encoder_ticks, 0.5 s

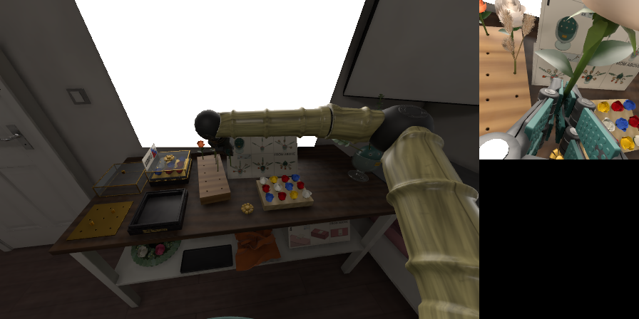R joints 109 13 87 107 67 94 -88, 726 151 1047, 67 -10 -74, -3 -99 11, 4. Torso joints 526. Base. Camera 138 14 1394, 82 13 -55, 16 -99 0
3289,2200,3036,3264,2805,3122,1046,4,526,0,0,2048

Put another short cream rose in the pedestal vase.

3359,2307,2995,3296,2951,3160,1158,0,526,0,0,2048
